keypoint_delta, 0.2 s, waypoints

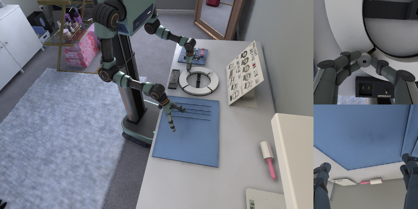R 53 984 684, 49 83 -25, 46 0 89, 126, tips 0 -75 146, 12 74 147, -12 74 147. L 175 1074 1242, -1 100 0, -21 0 -98, 15, tips 0 16 145, 12 -16 147, -12 -16 147. Base. Camera 1121, -6 77 64, 100 8 0

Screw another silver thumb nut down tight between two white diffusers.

R500500500t500500500i500500500m500500500 L500500501494499518506500479t500487495i500509496m500509497 B500500500
